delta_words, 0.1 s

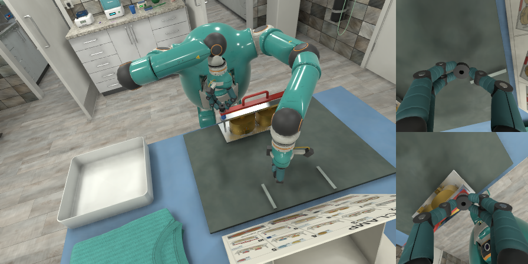R 2 514 650, 0 100 1, -89 0 46, 19, tips 0 -18 145, 12 19 146, -12 19 146. L 152 633 402, -1 100 0, -23 0 -97, 20, tips 0 20 145, 12 -18 146, -12 -17 146. Base. Camera 686, -13 70 71, 98 18 0

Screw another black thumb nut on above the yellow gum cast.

R down 1 close 15t500530484i500475489m500474488 L right 14 up 21 away 38 tipaway 1 ccw 15 close 15t500478490i500518493m500519493 B500500500
